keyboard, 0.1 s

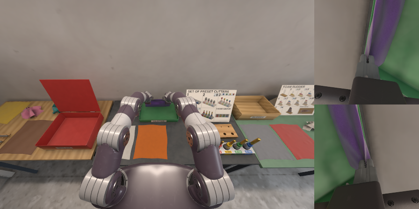R 91 705 693, -1 77 64, 0 -64 77, 2. L -78 708 696, 0 78 63, -1 63 -78, 2. Base. Head 0 48. Camera 838, 0 74 67, 100 0 0

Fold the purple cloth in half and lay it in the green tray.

R> f4 s5 x1 L> f4 s5 k1 x2
